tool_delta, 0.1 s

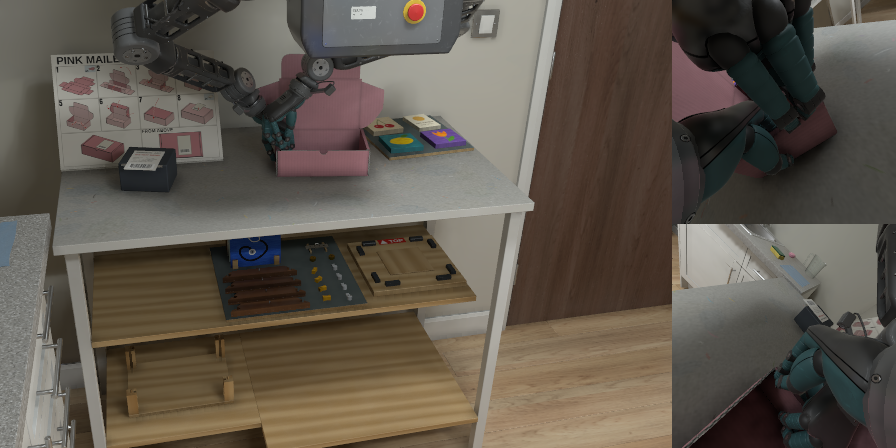R -118 746 1826, -2 100 3, -89 0 -46, 0, tips 14 38 125, 21 46 124, 5 48 123, -13 52 122. L -128 809 1891, 0 100 1, -99 0 -11, 4, tips 15 -36 124, 21 -54 126, 4 -56 125, -13 -55 122. Base. Camera 1732, 2 47 88, 100 -4 0

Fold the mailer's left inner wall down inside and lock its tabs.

R502493515502500500500t501507498i500503500m500503502r500500500 L501500503500500500496t501484494i499511496m500503499r501505498 B500500500
